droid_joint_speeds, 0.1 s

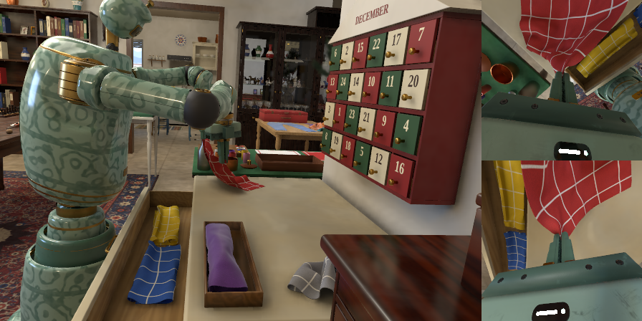R joints 95 24 -83 107 118 -115 4, 497 -58 876, 7 3 -100, 89 44 7, 3. L joints 115 42 -96 129 122 -100 61, 436 130 924, 10 -5 -99, -83 -55 -6, 3. Torso joints 224. Base. Camera 413 -1162 1118, 12 97 -21, 99 -11 6

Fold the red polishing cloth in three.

[0.34, 0.24, -0.01, 0.28, 0.31, -0.01, 0.41, 0.96, 0.15, -0.12, 0.11, -0.19, 0.32, -0.16, -0.44, 1.00, 0.000, 0.000, 0.000, 0.00]
